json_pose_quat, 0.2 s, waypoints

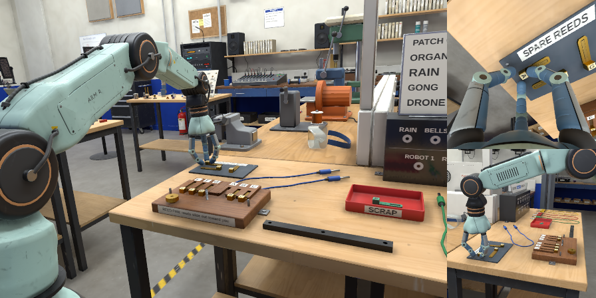R 646 40 23, 0 -9 -100, -89 -45 4, 23, tips 0 -20 147, 16 9 147, -17 10 147. Base. Camera -289 -466 332, 88 41 -25, 41 -91 -6
{"arm": {"position": [0.646, 0.040, 0.023], "rotation": [0.037, 0.850, -0.525, 0.024], "gripper": 0.023, "thumb": [0.000, -0.020, 0.147], "index": [0.016, 0.009, 0.147], "middle": [-0.017, 0.010, 0.147]}, "base": [0.000, 0.000, 0.000]}

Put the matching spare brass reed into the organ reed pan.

{"arm": {"position": [0.646, 0.040, 0.022], "gripper": 0.022}}
